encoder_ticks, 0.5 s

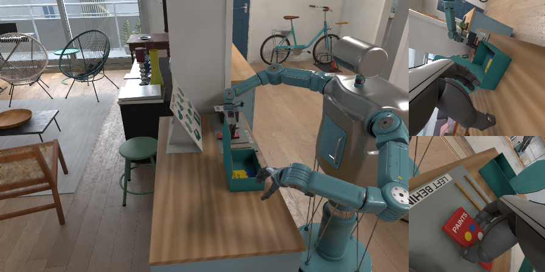R joints 98 53 -116 64 -36 60 77, 541 -349 884, 14 0 -99, 0 100 0, 50, tips 15 14 124, 21 79 125, 5 79 125. L joints 58 62 -42 95 112 -64 -82, 528 268 1005, 43 -20 -88, 8 98 -18, 62, tips 15 -8 124, 21 -85 125, 4 -86 125. Torso joints 298. Base. Camera 809 1114 1737, -7 -86 -50, -100 10 -2
3159,2648,726,2777,1637,2734,2919,50,15,14,124,21,79,125,5,79,125,2708,2749,1567,3133,3318,1316,1111,62,15,-8,124,21,-85,125,4,-86,125,298,0,0,2048

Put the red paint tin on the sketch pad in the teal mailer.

3194,2660,725,2798,1624,2750,2948,36,16,30,122,21,69,124,5,72,124,2708,2750,1567,3133,3318,1316,1111,63,15,-8,124,22,-85,125,4,-86,125,298,0,0,2048
